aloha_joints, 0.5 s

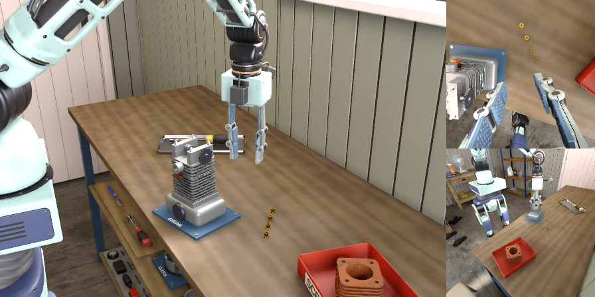R joints 22 46 48 101 -41 53 0, 520 109 213, -1 1 -100, 68 -73 -1, 48. Torso joints 453. Base. Camera 97 -823 680, 33 85 -41, 93 -38 -3
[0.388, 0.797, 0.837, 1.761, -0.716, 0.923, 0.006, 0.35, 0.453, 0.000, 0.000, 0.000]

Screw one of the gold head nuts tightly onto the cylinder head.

[0.289, 0.990, 0.604, 1.677, -0.781, 0.731, 0.394, 0.18, 0.453, 0.000, 0.000, 0.000]
